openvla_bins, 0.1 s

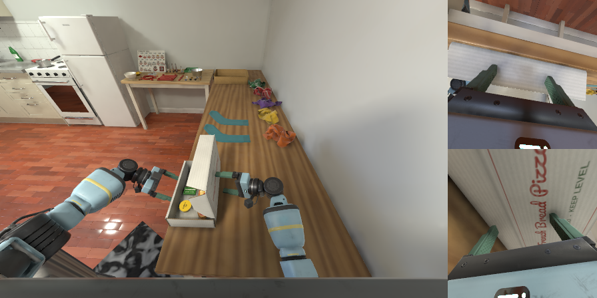R -7 145 638, -92 -2 39, -26 -73 -63, 108. L -229 180 691, 82 45 36, 4 -67 74, 100. Base. Head 0 41. Camera 638, 0 -75 -66

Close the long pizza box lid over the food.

120 129 129 127 139 115 250 128 128 128 128 128 128 233 128 128 128 128 128
